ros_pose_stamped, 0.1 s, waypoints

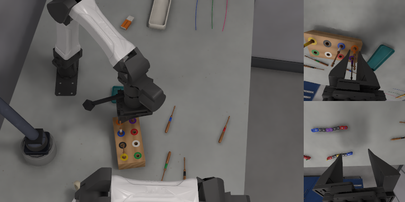R 399 -296 127, -3 1 -100, 0 100 1, 75. L 241 78 68, 0 0 -100, -12 99 0, 24. Camera 301 -699 1375, 2 54 -84, 100 -2 2
right_pose: {position: {x: 0.3993, y: -0.2962, z: 0.1269}, orientation: {x: 0.002, y: -1.000, z: -0.004, w: 0.017}}
right_gripper: {position: 0.0750}
left_pose: {position: {x: 0.2405, y: 0.0780, z: 0.0675}, orientation: {x: 0.062, y: -0.998, z: 0.002, w: 0.001}}
left_gripper: {position: 0.0239}

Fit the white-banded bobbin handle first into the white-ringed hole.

right_pose: {position: {x: 0.3993, y: -0.2961, z: 0.1270}, orientation: {x: 0.002, y: -1.000, z: -0.004, w: 0.017}}
left_pose: {position: {x: 0.2405, y: 0.0781, z: 0.0675}, orientation: {x: 0.062, y: -0.998, z: 0.001, w: 0.003}}
